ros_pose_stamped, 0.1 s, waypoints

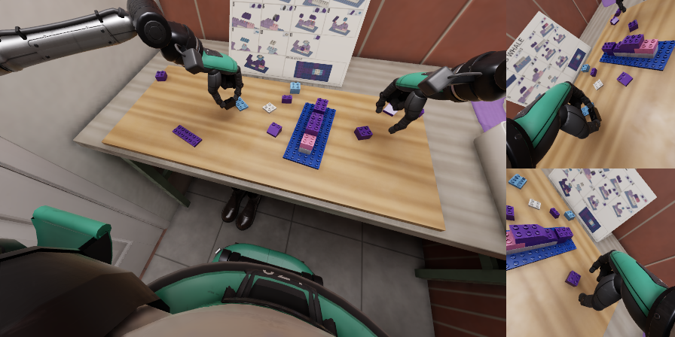R 520 -197 95, 1 0 -100, 92 39 1, 32, tips 16 15 124, 15 79 125, 6 43 74, -10 40 66, -22 39 60. L 498 193 100, 0 0 -100, -77 64 0, 15, tips 15 -26 124, 15 -66 125, 6 -45 62, -10 -43 56, -22 -41 51. Base. Camera 140 20 421, 46 16 -87, 25 -97 -4
right_pose: {position: {x: 0.5203, y: -0.1972, z: 0.0953}, orientation: {x: 0.551, y: 0.834, z: 0.002, w: 0.005}}
right_gripper: {position: 0.0316}
right_thumb: {thumb_x: 0.0155, thumb_y: 0.0147, thumb_z: 0.1242}
right_index: {index_x: 0.0152, index_y: 0.0792, index_z: 0.1250}
right_middle: {middle_x: 0.0061, middle_y: 0.0433, middle_z: 0.0743}
right_ring: {ring_x: -0.0099, ring_y: 0.0400, ring_z: 0.0661}
right_little: {little_x: -0.0215, little_y: 0.0386, little_z: 0.0598}
left_pose: {position: {x: 0.4985, y: 0.1930, z: 0.1001}, orientation: {x: 0.424, y: -0.906, z: -0.001, w: 0.001}}
left_gripper: {position: 0.0150}
left_thumb: {thumb_x: 0.0153, thumb_y: -0.0256, thumb_z: 0.1241}
left_index: {index_x: 0.0148, index_y: -0.0662, index_z: 0.1251}
left_middle: {middle_x: 0.0065, middle_y: -0.0451, middle_z: 0.0625}
left_ring: {ring_x: -0.0100, ring_y: -0.0430, ring_z: 0.0557}
left_little: {little_x: -0.0218, little_y: -0.0415, little_z: 0.0505}
base: {forward: 0.0000, left: 0.0000, turn_left: 0.000}

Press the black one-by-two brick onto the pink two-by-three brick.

right_pose: {position: {x: 0.5201, y: -0.1979, z: 0.0946}, orientation: {x: 0.551, y: 0.834, z: 0.002, w: 0.005}}
right_gripper: {position: 0.0318}
right_thumb: {thumb_x: 0.0156, thumb_y: 0.0152, thumb_z: 0.1242}
right_index: {index_x: 0.0153, index_y: 0.0790, index_z: 0.1249}
right_middle: {middle_x: 0.0061, middle_y: 0.0433, middle_z: 0.0745}
right_ring: {ring_x: -0.0100, ring_y: 0.0400, ring_z: 0.0660}
right_little: {little_x: -0.0213, little_y: 0.0386, little_z: 0.0598}
left_pose: {position: {x: 0.4882, y: 0.1428, z: 0.1092}, orientation: {x: 0.312, y: -0.950, z: 0.000, w: 0.000}}
left_gripper: {position: 0.0001}
left_thumb: {thumb_x: 0.0171, thumb_y: -0.0479, thumb_z: 0.1172}
left_index: {index_x: 0.0180, index_y: -0.0456, index_z: 0.1185}
left_middle: {middle_x: 0.0065, middle_y: -0.0452, middle_z: 0.0624}
left_ring: {ring_x: -0.0101, ring_y: -0.0432, ring_z: 0.0556}
left_little: {little_x: -0.0209, little_y: -0.0416, little_z: 0.0511}
base: {forward: 0.0001, left: -0.0001, turn_left: 0.001}
